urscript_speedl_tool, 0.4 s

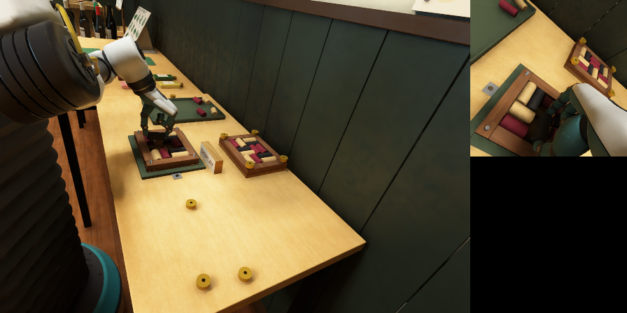R -173 363 653, -15 98 -9, 87 17 45, 28, tips 15 17 124, 15 74 125, 7 45 63, -10 43 56, -22 42 51. Base. Camera 430, 8 53 84, 99 -15 0

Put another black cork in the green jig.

speedl(in_tool([0.003, 0.005, 0.028, -0.01, 0.01, 0.00]), a=5)
rq_move(222)
set_thumb([0.000, 0.000, 0.000])
set_index([0.000, 0.000, 0.000])
set_middle([0.000, 0.000, 0.000])
set_ring([0.000, 0.000, 0.000])
set_little([0.000, 0.000, 0.000])
set_base([0.000, 0.000, 0.000])
